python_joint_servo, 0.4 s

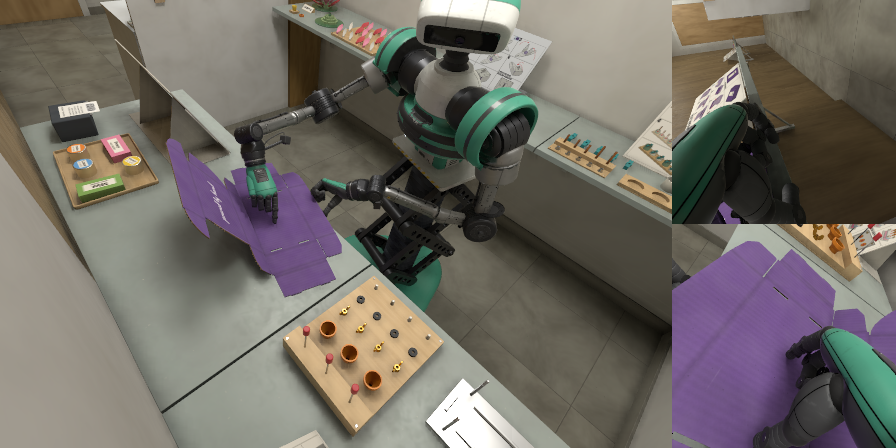R joints 59 18 -43 68 75 -81 -60, 562 -41 835, 1 0 -100, 0 100 0, 62, tips 15 -6 124, 15 99 126, 6 43 74, -10 40 66, -22 39 59. L joints -5 12 -34 122 11 -43 -76, 417 -31 798, 82 -1 -58, 1 100 0, 30, tips 16 -16 107, 16 -79 108, 6 -43 74, -10 -40 66, -21 -39 60. Torso joints 236. Base. Camera 779 671 1574, -37 -57 -73, -89 45 11
right.servo_j([1.021, 0.308, -0.748, 1.187, 1.303, -1.414, -1.044])
right.gripper.move(0.062)
right.move_thumb(0.015, -0.006, 0.124)
right.move_index(0.015, 0.099, 0.126)
right.move_middle(0.006, 0.043, 0.074)
right.move_ring(-0.010, 0.040, 0.066)
right.move_little(-0.022, 0.039, 0.059)
left.servo_j([-0.094, 0.211, -0.595, 2.136, 0.195, -0.747, -1.332])
left.gripper.move(0.030)
left.move_thumb(0.016, -0.016, 0.107)
left.move_index(0.016, -0.079, 0.108)
left.move_middle(0.006, -0.043, 0.074)
left.move_ring(-0.010, -0.040, 0.066)
left.move_little(-0.021, -0.039, 0.060)
torso.move(0.236)
base.move(0.000, 0.000, 0.000)

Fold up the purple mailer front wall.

right.servo_j([1.010, 0.307, -0.750, 1.173, 1.302, -1.403, -1.058])
right.gripper.move(0.047)
right.move_thumb(0.016, -0.002, 0.125)
right.move_index(0.015, 0.098, 0.125)
right.move_ring(-0.010, 0.040, 0.065)
right.move_little(-0.021, 0.039, 0.059)
left.servo_j([0.027, 0.228, -0.608, 2.156, 0.227, -0.864, -1.246])
left.gripper.move(0.031)
left.move_thumb(0.016, -0.015, 0.107)
left.move_middle(0.006, -0.044, 0.074)
